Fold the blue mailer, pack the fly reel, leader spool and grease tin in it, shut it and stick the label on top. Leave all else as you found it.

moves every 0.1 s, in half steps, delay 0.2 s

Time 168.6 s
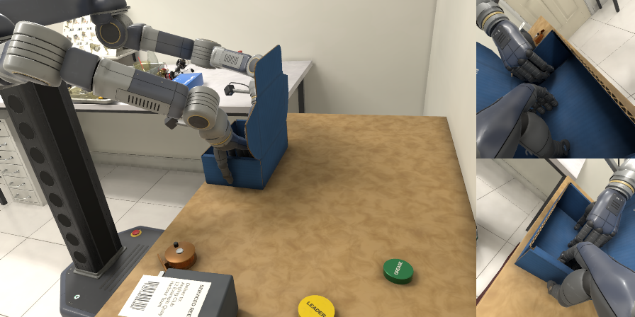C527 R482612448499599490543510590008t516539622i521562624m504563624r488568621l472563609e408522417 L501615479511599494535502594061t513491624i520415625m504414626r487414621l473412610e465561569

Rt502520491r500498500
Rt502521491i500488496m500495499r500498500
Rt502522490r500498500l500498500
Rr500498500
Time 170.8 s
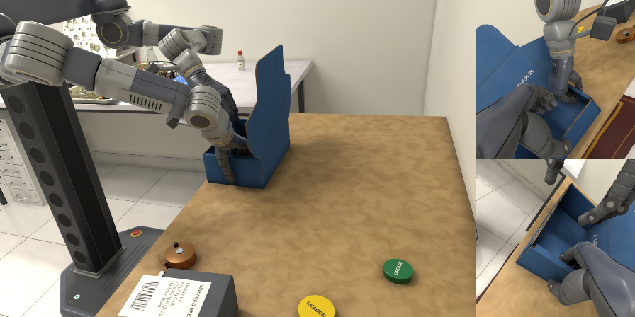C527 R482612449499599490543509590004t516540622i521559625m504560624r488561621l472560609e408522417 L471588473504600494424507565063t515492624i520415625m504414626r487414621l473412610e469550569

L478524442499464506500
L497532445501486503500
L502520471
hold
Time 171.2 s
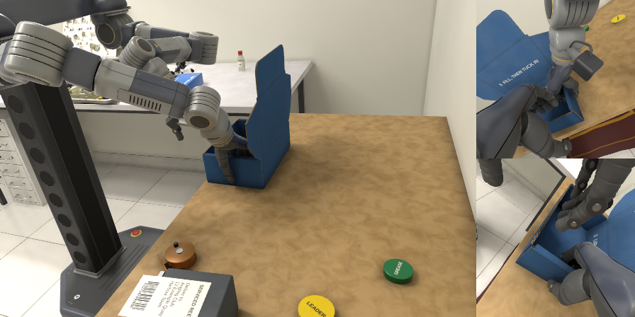C527 R482612448499600490543509590004t516540622i521559625m504560624r488561621l472560609e408522417 L461589462503600492404505527063t515492624i520415625m504414626r487414621l473412610e465551545

hold
hold
hold
hold
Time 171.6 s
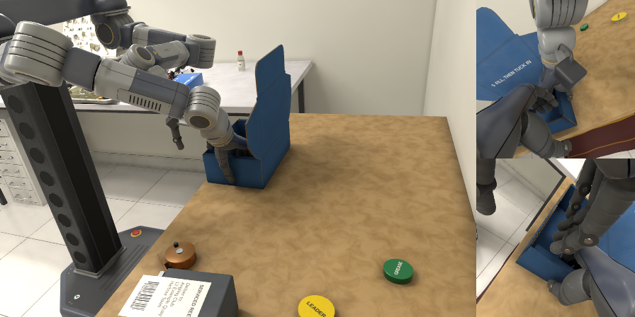C527 R482612448499599490543509590004t516540622i521559625m504560624r488561621l472560609e408522417 L461592458503600492403505525063t515492624i520415625m504414626r487414621l473412610e463552541

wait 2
B502500500
B508500500
L502500501 B517500500
B528501500
L504502500 B537501500
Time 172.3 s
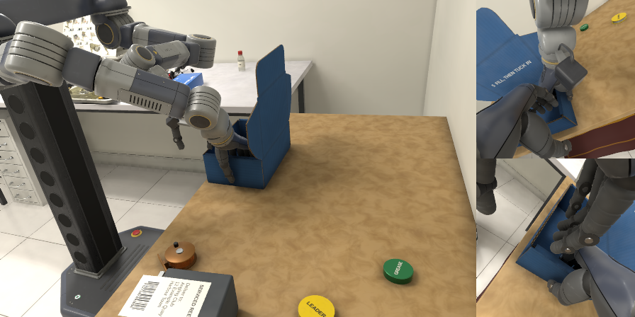C527 R483612448499599490543509590004t516540622i521559625m504560625r488561621l472560609e409522417 L462591458503600492403505525063t515492624i520415625m504414626r487414621l473412610e465552541

Ri499486495m500493498r500499500l500498499 B544501500
B549500500
B551500500
B551500500
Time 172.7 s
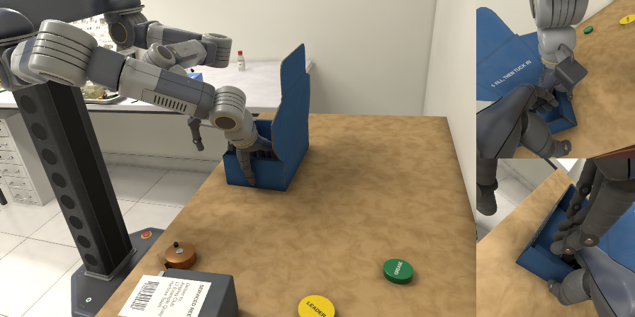C527 R495612443499600490543509590004t516540622i521559625m504560625r488561620l472560609e423522412 L474592453503600492403505525063t515492624i520415625m504414626r487414621l473412610e479552535

B548501499
B544501499
B538501500
B530500500
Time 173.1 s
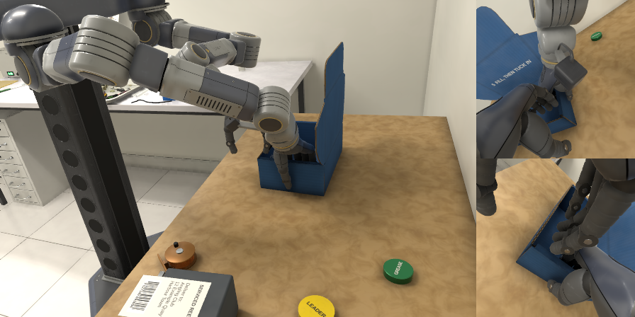C527 R518612434499600490543509590004t516540622i520559625m504560625r488561621l472559609e443522403 L497592444503600492403505525063t515492624i520415625m504414626r487414621l473412610e499552527

B520500500
B509500500
hold
hold
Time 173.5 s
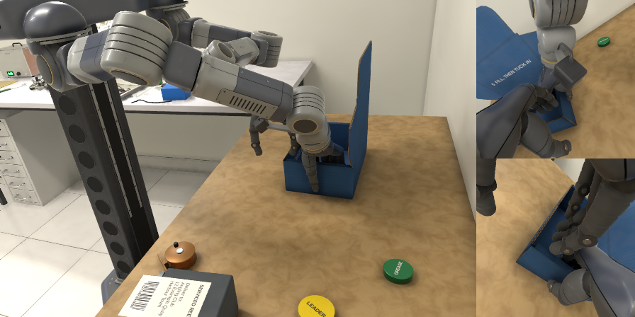C527 R531612429499600490543509590004t516540622i520559625m504560625r488561621l472559609e456521398 L510592438503600492403505525063t515492624i520415625m504414626r487414621l473412610e512552522

hold
hold
Rt501522490m501494497r500499500
hold
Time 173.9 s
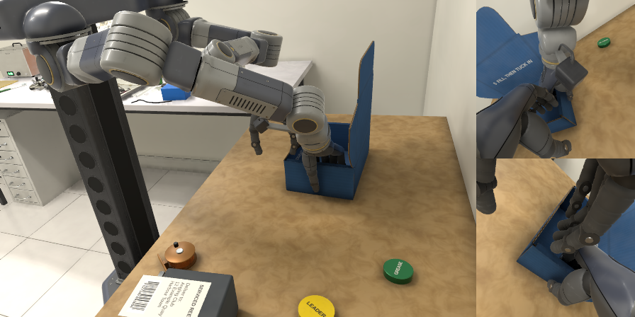C527 R530612429499600490543509590004t516540622i520559625m504560625r488561621l472559609e456522398 L509591439503600492403505525063t515492624i520415625m504414626r487414621l473412610e512552522

hold
R499498502 L506498506500506500500
Rt500518493i500488495m500495498r500499500 L514500508500510500500
Rt499515494i500489496m500496498 L512510507
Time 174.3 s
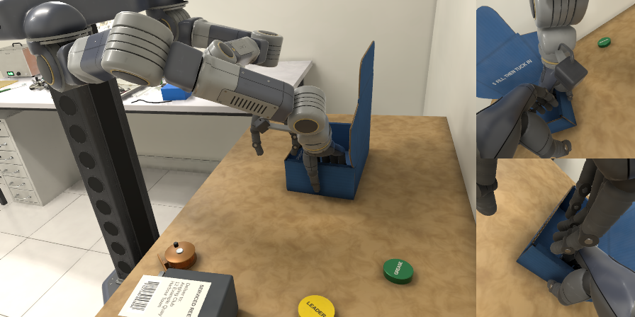C527 R531612429499600490543509590004t516540622i520559625m504560625r488560621l472559608e456522398 L510592438503600492403505525063t515492624i520415625m504414626r487414621l473412610e512552522

Rt499513495i500490496l500500501 L502518504
Rt499512496i500491497m500497499 L499520502
Rt499511496i500492497 L499518502
Rl500499500 L499516502
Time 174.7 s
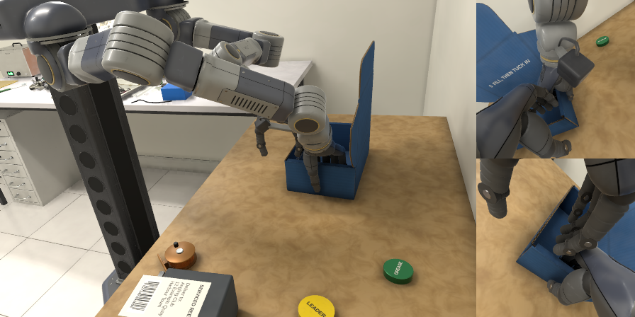C527 R531612429499599490543509590005t515539623i521559625m504560625r488560621l472559609e456522398 L512594439503600492405505530063t515492624i520415625m504414626r487414621l473412610e513554525

Rt499512496l500498499 L496522502i501499500
Rt499511496 L496526502
L499530502502502504500i501499501
Rl501500500 L497534501
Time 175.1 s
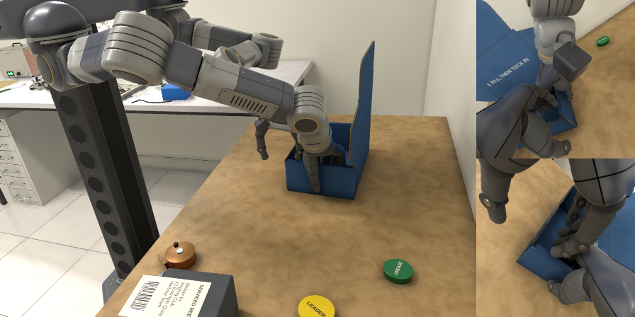C527 R531612429499599490543510590005t515539623i521559625m504560625r488560621l472558609e457522398 L512596439504599491405507529062t515492624i520415625m504414626r487414621l473412610e512555525

L496538502
hold
Rt501511496i500492498 Li501501502
Li500511502
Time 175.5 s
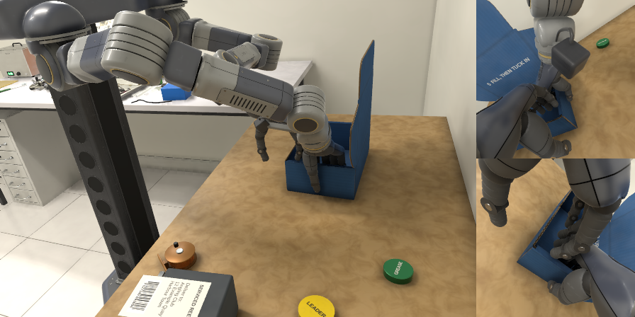C527 R531612429499599490543510590005t514539623i521559625m504560625r488560621l472558609e457522398 L513596439507599489405510530062t515492624i521416624m504414626r487414621l473412610e512556526

Li499517503
Li498522503
Li498525502
Li498526502
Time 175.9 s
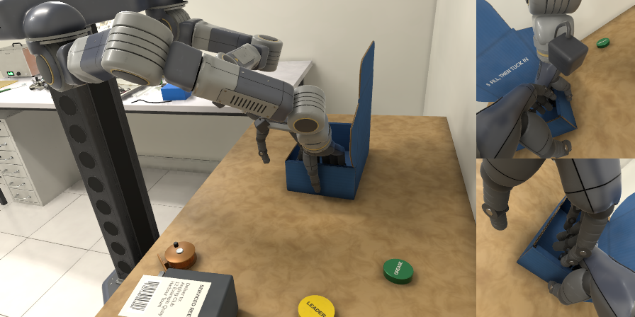C527 R531612429499599490543509590005t514539623i522559625m504560625r488560621l473558609e457522398 L513597439508599488405511530071t515492624i523399624m504414626r487414621l473412610e512557526

Li498529501
Rt503511496 Li498532500
R498498499 Li498534499
Li498537498
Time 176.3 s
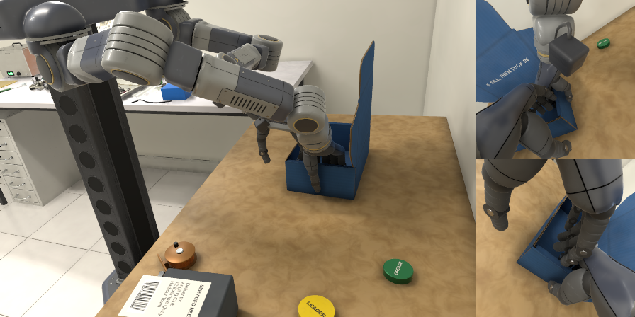C527 R531612429499599490543509590005t514539623i522559625m504560625r488560621l473558609e457522398 L513597439508599488405511529070t515492624i522400624m504415626r487414621l473412610e512556526

Li498538497m500499499
Li498537496
Li499534496
Rt503512496 Lm500498500
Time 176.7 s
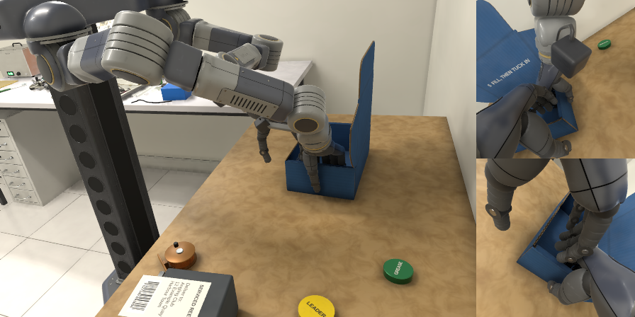C527 R531612429499599490543510590005t514539623i522559625m504560625r488560621l473558609e456522398 L514597439508599488405512529064t515492624i521412624m504416625r487414621l473412610e512556526

hold
Rt504519492i498488495m500495498r500499500 L488524505t500493500i500517500m500507501r500508500l500506500e499500497
Rt504525489i498484494m500493498r500498499l500499500 L495504502t500488500i500515501m500511501r500512500l500510500e501490494
L498482499t500488500i500513500m500512500r500512500l500510499e504480493
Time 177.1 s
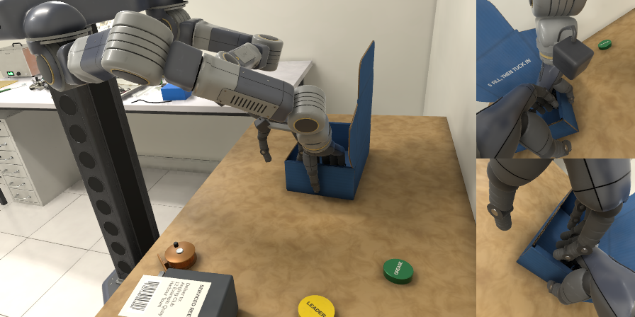C527 R530612429498599490543510590005t515539623i522559625m504560625r488560621l473558609e456522398 L514596439508599488405511529061t515492624i521417624m504416625r487414621l473412610e512556526

L498462499t500489500i500511500m500506500l500509499
Rt505525488m501493497r500499500 L511444518503502502500t500497500m500505500r500505500l500504500
Ri499484493 L535442552502504497500t500497500m500503500r500504500l500504500
L558442576500506491500i500501500m500501500e524476583
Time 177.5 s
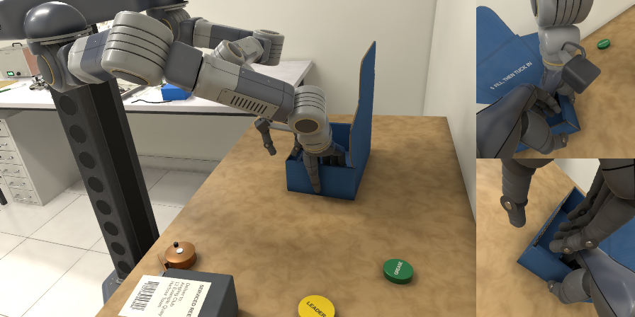C527 R531612428499600490543509590004t514540623i521559625m504559625r488559621l473558609e456522398 L514591439504600491405506530034t515478625i521431625m504428626r487427621l473426609e513552525

R498500503 L568436582499508490500t501493499i500503499m500502499e521470592
L570428576500508488500t500498500i500500499m500501500e514468588
L568424563501508489500i500499500e509466578
L563418547502508488500e505462560
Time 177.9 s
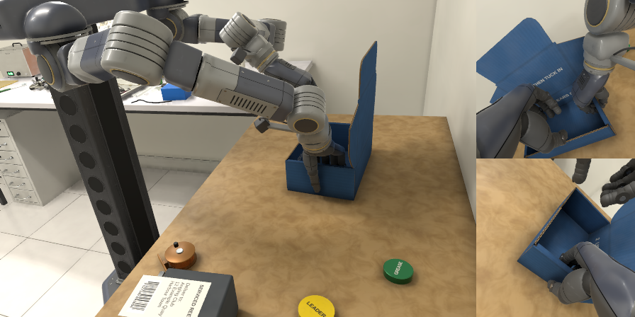C527 R531612429499600490543509590004t515540623i520559625m505559625r488559621l473558609e456522398 L527577454509599491407512535027t515474624i521433625m504431625r487431621l473428609e518547540

L560412527501508487500e503460539
L557404509500508488500e503454515
Re503506502 L550390494e502444488
L547386483e501440466
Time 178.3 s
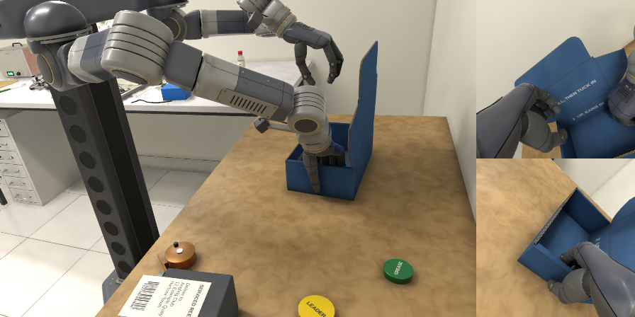C527 R531612429499599490543509590004t515540623i520559625m505559625r488559621l473558609e456522398 L542559463518598491411520541029t515475624i521431625m504431626r487431621l473428609e519538553

L546396475e498440460
L555426471
L567466467
L561496473
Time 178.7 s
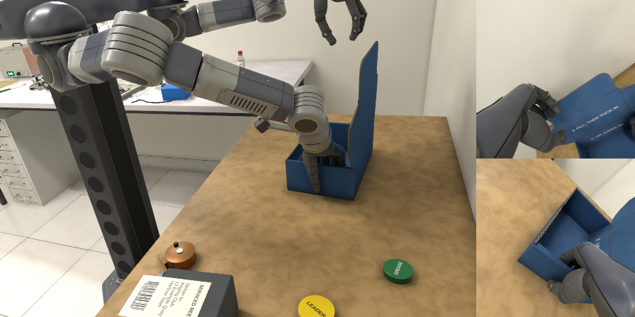C527 R531612429499600490543509590004t515540623i520559625m505559625r488559621l473557609e456522398 L552538459519598491412521542029t515475624i521431625m504431626r487431621l473428609e519525548

L533506486499500497500
hold
hold
hold
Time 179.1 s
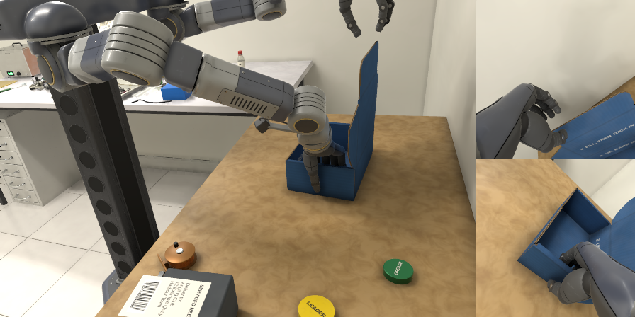C527 R531612429499600490543509590004t515540623i520559625m505559625r488559621l473557609e456522398 L563534454519598491412521542029t515475624i521431625m504431626r487431621l473428609e518523541

hold
hold
L497500501
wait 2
L499514497498502499500
L503530495498504496500
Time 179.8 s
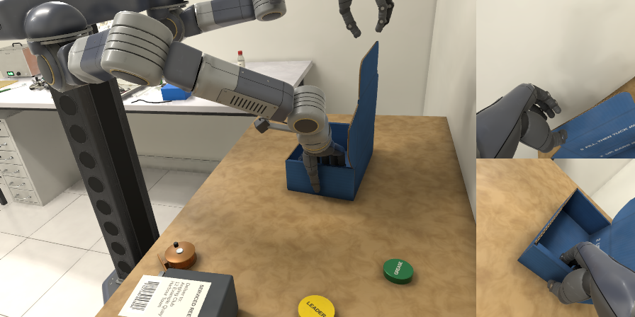C527 R531612429499600490543509590004t515540623i520559625m505559625r488559621l473557609e456522398 L563534454520598491412522542029t515475624i521431625m504431626r487431621l473428609e519523541

L506538494498504495500
L506538494498504495500e502522508
Rt506525488i500483493m500493497l500499500 L506538494498506496500e502520508
L505534496498504496500
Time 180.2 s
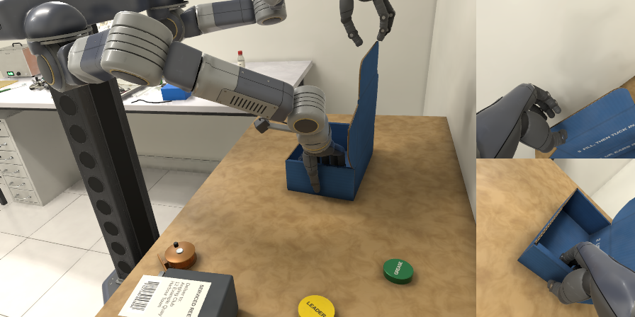C527 R531612429499600490543509590004t515540623i520559625m505559625r488559621l473557609e456522398 L564539453521597490413524543029t515475624i521431625m504431626r487431621l473428609e519527542

L501520498
Rr500498499l500499500
hold
hold
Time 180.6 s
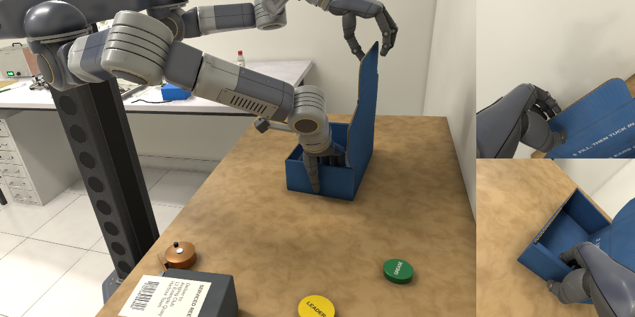C527 R531612429499600490543509590004t516540623i522559625m505559625r488559621l473557609e456521398 L565547451524596488415527545029t515475624i521431625m504431626r487431621l473428609e519531544

L499498502
hold
L499496502
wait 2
Rm500494497r500499500l500499500
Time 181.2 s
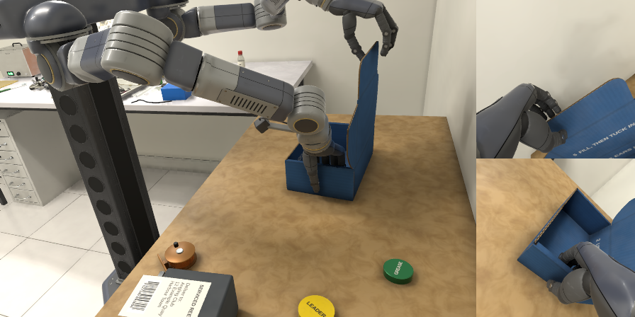C527 R531612429499600490543509590004t516540623i522559625m505559625r488558620l473556609e456521398 L566547451524596488415527545029t515475624i521431625m504431626r487431621l473428609e519531544

hold
Lt500496500i500504500m500505500r500504500l500504500
Lt500495500i500505500r500505500l500505500
Lt500495500i500505500m500506500r500505500l500505500
Lt500495500i500505500m500506500r500505500l500505500
Lt500496500i500505500m500506500r500505500l500505500
Lt500495500i500505500m500506500r500505500l500505500
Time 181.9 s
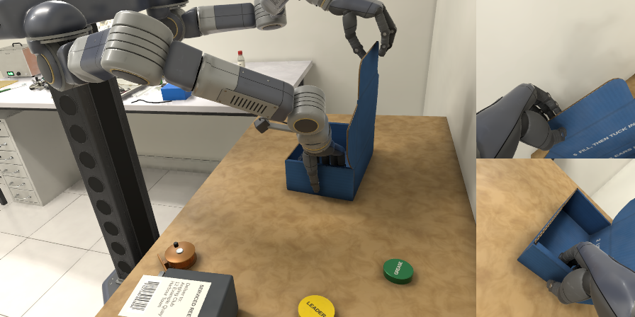C527 R531612429499599490543509590004t516540623i522559625m504559625r488558621l473556609e456521398 L566547451524596488415527545020t515471624i521436625m504437626r487436621l473433609e519531544

Rt504525488l501499499 Lt500495500i500505500m500506500r500505500l500505500
Lt500495500i500505500m500506500r500505500l500505500
Lt500495500i500506500m500506500r500505500l500505500
Rl501500500 Lt500495500i500506500r500505500l500505500
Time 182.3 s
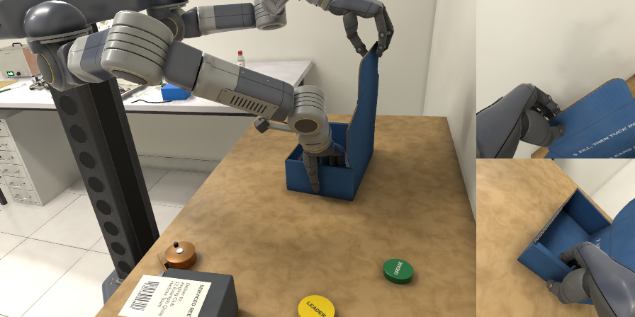C527 R531612429499599490543509590004t516540623i522559625m504559625r488558621l473556609e456521398 L566547451524596488415527545007t515465625i521442626m504444626r487442622l473439609e519531544

Lt500494498i500503499m500503498r500507500l500508500
Lt502483493i499507496m500505496l500501500
Rl500501500 L499500502t503472487i499511494m500507496r501504498l501502499
Lt504469485i499511494m501507496r501505498l501503499
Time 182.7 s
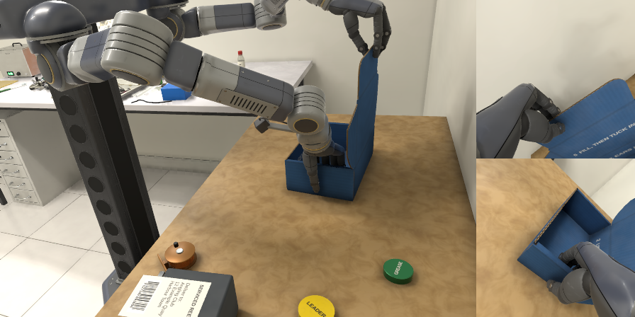C527 R531612429499599490543509590004t516540623i522559625m504559625r488558621l474556609e456522398 L566546451524596488415527546000t515463625i521448626m504448626r487447622l472445610e519531544

Li499512495m501508496l501502499
Lr501505498
Lr502506497l501502499
Ll501502499
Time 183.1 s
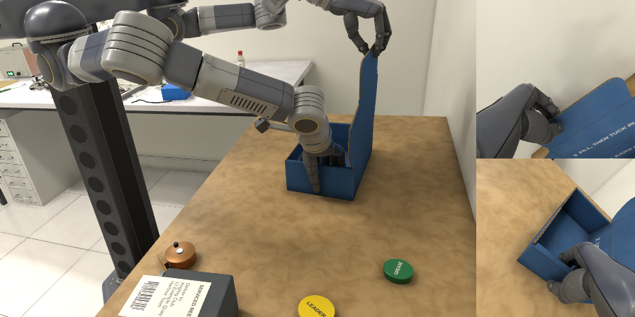C527 R531612429499599490543509590004t516540623i522559625m504559625r488558621l474557609e456522398 L566547451524596488415527546000t515461624i520448624m504448625r487448623l472445610e519531544

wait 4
Ri497482492l499500500 L497500501
hold
hold
hold
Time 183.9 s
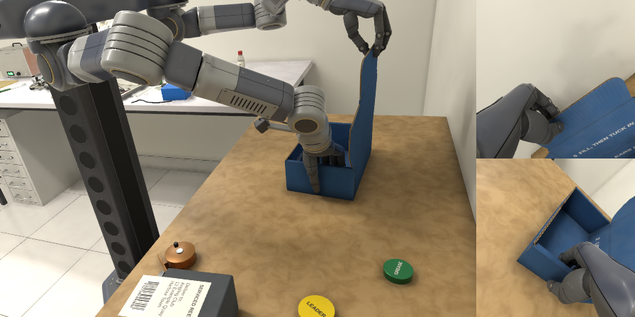C527 R531612429499599490543509590004t516540623i521558625m504559625r488559621l473557609e456522398 L566547451524596488415527546000t515461624i519448625m504449625r488448622l472445609e519531544

L486504508489500482500
L477506512480498466500
L484508507478498462500
L504512498479498463500
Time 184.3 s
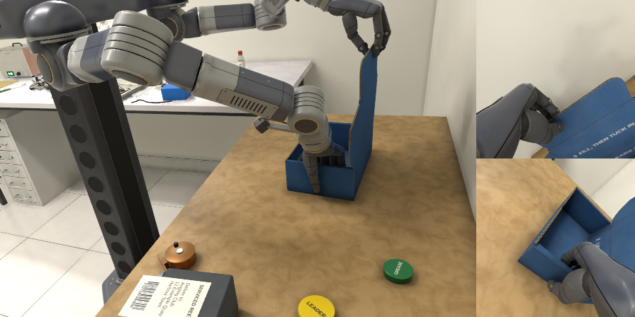C527 R530612429499600490543509590004t514540623i518558625m504559625r487559621l473557609e456522398 L565547452529595485417532545000t515461624i519448625m504448625r488448622l472445609e519533546

L514520492477498459500e493556521
L517532491475498456500e488570516
L517544491477498459500t504472487m501508496
L518554489479498463500
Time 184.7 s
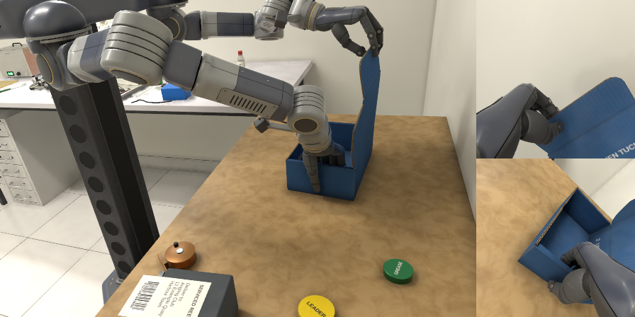C527 R531612429499599490543509590004t514540623i518558625m504559625r487559621l473557609e456522398 L565547452551582473428558539000t515461624i519448625m504448625r487447623l472442610e519542554

L516562493479498463500
Rt507526487i502483493l500499500 L509566496478498462500e464590495
L504564498480500466500
L498558499483500470500
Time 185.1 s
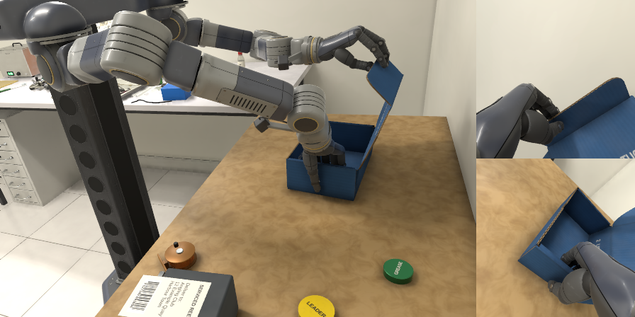C527 R531612429499600490543509590004t514540623i518558625m504559625r487559621l473557609e456522398 L569554450572557462450582528000t515460624i519448625m504448626r487447622l473445609e514560555

L496552500484500475500
L496542500488500481500
L497526498493502489500t503472487i501511495r501506497l499499500
L498514499
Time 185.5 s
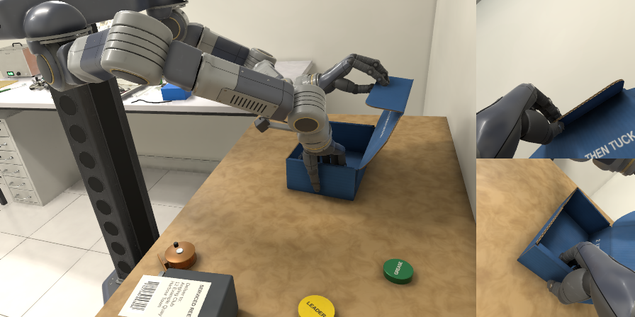C527 R531612429499600490543509590004t516540623i522558625m504559625r488559621l473557609e456522398 L570564449584532456472595516000t515461624i519448625m504448625r488449622l473447608e508572554

hold
L497508498501500503500i499509496r500505497
hold
hold
